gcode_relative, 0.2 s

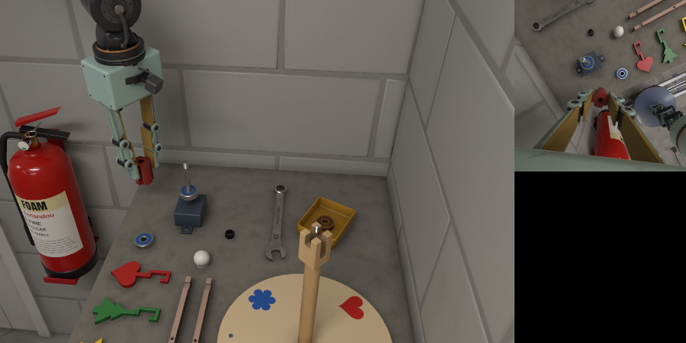R 594 404 142, 1 0 -100, -56 -83 -1, 39. Base. Camera 924 -375 756, -9 78 -62, 99 11 0

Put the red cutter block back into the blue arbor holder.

G91 G1 X12.7 Y-1.0 Z41.2 A0.0 B0.0 C0.0 S29.3
